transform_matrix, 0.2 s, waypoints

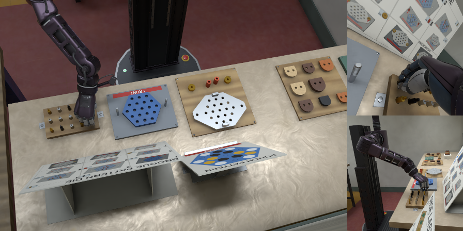R 463 -407 837, 8 -3 -100, 91 -41 9, 4, tips 13 30 105, 20 47 105, 5 45 105, -9 34 55, -18 33 50. Base. Camera 964 -362 1908, -38 20 -90, 29 95 9
matrix: 0.408 0.909 0.084 0.463 0.913 -0.407 -0.034 -0.407 0.004 0.091 -0.996 0.837; gripper: 0.004; thumb: 0.013 0.030 0.105; index: 0.020 0.047 0.105; middle: 0.005 0.045 0.105; ring: -0.009 0.034 0.055; little: -0.018 0.033 0.050
base: 0.000 0.000 0.000

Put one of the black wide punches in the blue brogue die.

matrix: 0.408 0.909 0.084 0.463 0.913 -0.407 -0.034 -0.407 0.004 0.090 -0.996 0.838; gripper: 0.000; thumb: 0.014 0.040 0.101; index: 0.019 0.044 0.104; middle: 0.005 0.041 0.103; ring: -0.009 0.034 0.052; little: -0.018 0.033 0.048
